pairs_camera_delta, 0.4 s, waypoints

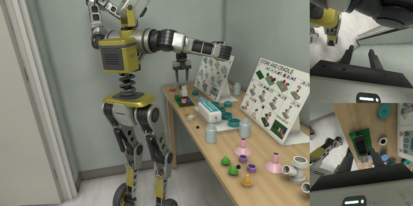R 176 -152 1476, 8 91 41, 99 -12 7, 52. L -242 -325 1463, -51 86 9, -77 -50 40, 46. Base. Camera 552, -9 -93 -36

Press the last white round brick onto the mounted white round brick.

R: position x=+0 y=+0 z=+0 rotation rx=-0.1 ry=+0.0 rz=+0.0 | L: position x=+0 y=+0 z=+0 | base forward=+0 left=+0 turn_left=+5.4
